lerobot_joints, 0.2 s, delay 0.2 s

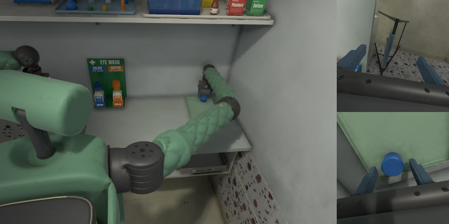R joints 79 57 -86 51 88 -82 5, 886 -769 41, 0 0 -100, 20 98 0, 69. L joints 103 52 -85 128 -75 97 -103, 579 169 323, 0 0 -100, 0 100 0, 110. Torso joints 651. Camera -353 -207 957, 75 -19 -63, -19 -98 6
{"right_j1.pos": 79.3, "right_j2.pos": 57.3, "right_j3.pos": -85.7, "right_j4.pos": 51.3, "right_j5.pos": 88.4, "right_j6.pos": -82.4, "right_j7.pos": 5.2, "right_grip.pos": 63, "left_j1.pos": 102.8, "left_j2.pos": 51.9, "left_j3.pos": -84.8, "left_j4.pos": 127.8, "left_j5.pos": -74.7, "left_j6.pos": 97.0, "left_j7.pos": -102.8, "left_grip.pos": 100, "t1.pos": 651.0}

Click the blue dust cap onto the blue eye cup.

{"right_j1.pos": 78.1, "right_j2.pos": 57.0, "right_j3.pos": -85.3, "right_j4.pos": 50.8, "right_j5.pos": 88.3, "right_j6.pos": -81.3, "right_j7.pos": 5.0, "right_grip.pos": 63, "left_j1.pos": 102.8, "left_j2.pos": 51.9, "left_j3.pos": -84.7, "left_j4.pos": 127.9, "left_j5.pos": -74.7, "left_j6.pos": 97.0, "left_j7.pos": -102.8, "left_grip.pos": 100, "t1.pos": 651.1}
